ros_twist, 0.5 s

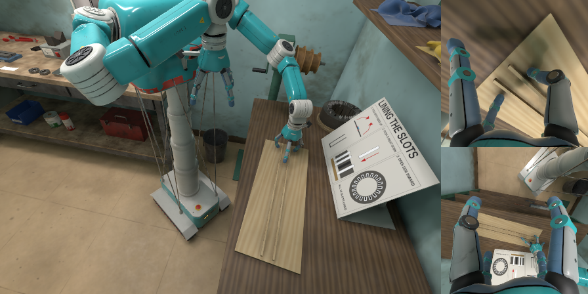R 402 -124 1282, 0 0 -100, 0 100 0, 126, tips 0 -73 123, 72 0 123, 0 72 123, -72 0 123. L 528 212 925, 0 0 -100, 88 47 0, 58, tips 0 36 123, 92 0 112, 0 -36 123, -96 0 109. Base. Camera 804 -490 1605, -50 50 -71, 69 73 3

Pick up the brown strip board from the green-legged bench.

right_twist: {linear: {x: 0.000, y: 0.000, z: 0.000}, angular: {x: 0.00, y: 0.00, z: 0.00}}
right_gripper: {position: 0.126}
right_thumb: {thumb_x: 0.000, thumb_y: 0.000, thumb_z: 0.000}
right_index: {index_x: 0.000, index_y: 0.000, index_z: 0.000}
right_middle: {middle_x: 0.000, middle_y: 0.000, middle_z: 0.000}
right_ring: {ring_x: 0.000, ring_y: 0.000, ring_z: 0.000}
left_twist: {linear: {x: 0.000, y: 0.001, z: -0.004}, angular: {x: 0.00, y: 0.00, z: 0.00}}
left_gripper: {position: 0.059}
left_thumb: {thumb_x: 0.000, thumb_y: 0.000, thumb_z: 0.000}
left_index: {index_x: 0.000, index_y: 0.000, index_z: 0.000}
left_middle: {middle_x: 0.000, middle_y: 0.000, middle_z: 0.000}
left_ring: {ring_x: 0.000, ring_y: 0.000, ring_z: 0.000}
cmd_vel: {linear: {x: 0.000, y: 0.000}, angular: {z: 0.000}}
